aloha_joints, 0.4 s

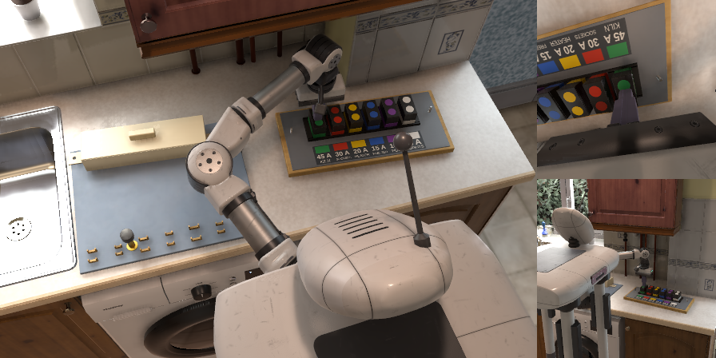R joints -29 103 84 92 77 95 123, 748 -170 85, 0 -1 -100, 13 99 -1, 0. Torso joints 614. Base. Camera -58 200 1252, 49 -14 -86, -30 -95 -1
[-0.509, 1.796, 1.469, 1.614, 1.340, 1.653, 2.146, 0.00, 0.614, 0.000, 0.000, 0.000]

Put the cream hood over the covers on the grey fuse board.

[-0.622, 1.847, 1.419, 1.583, 1.286, 1.706, 2.064, 0.23, 0.614, 0.000, 0.000, 0.000]
